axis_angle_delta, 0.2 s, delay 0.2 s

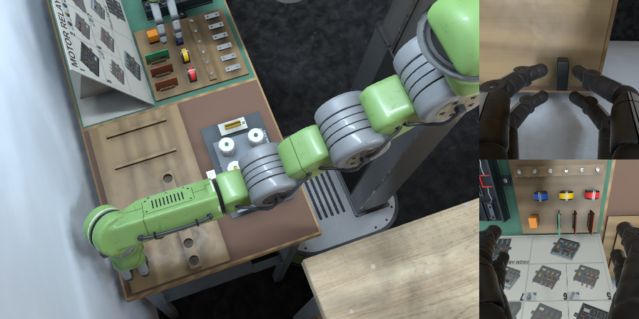R 415 -330 208, 0 0 -100, 0 100 0, 126, tips 18 -74 147, 18 74 147, -18 74 147, -18 -74 147. L 649 185 63, 0 0 -100, 1 100 0, 26, tips 18 21 147, 18 -21 146, -18 -21 146, -18 21 146. Base. Camera 513 488 1261, -13 -35 -93, -94 33 1

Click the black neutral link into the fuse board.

right position: 0.0 0.0 0.0
left position: -0.4 0.5 -2.0; gripper: 2.6; thumb: 0.0 0.0 0.0; index: 0.0 0.0 0.0; middle: 0.0 0.0 0.0; ring: 0.0 0.0 0.0
